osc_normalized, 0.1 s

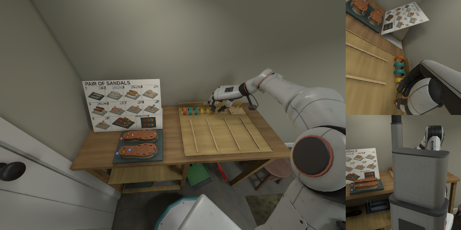R 581 371 887, 20 10 -97, -30 95 4, 13, tips 21 49 177, 33 84 178, 9 84 177, -14 57 93, -31 55 84. Base. Head 43 46. Camera 0 212 1389, 51 47 -72, 68 -73 0

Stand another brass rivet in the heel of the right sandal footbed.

[0.139, -0.053, 0.002, -0.011, -0.012, -0.003, 0.81, 0.000, 0.000, 0.000, 0.000, 0.000, 0.000, 0.000, 0.000, 0.000, 0.000, 0.000, 0.000, 0.000, 0.000, 0.000, 0.000, 0.000, 0.000, 0.000, 0.000]
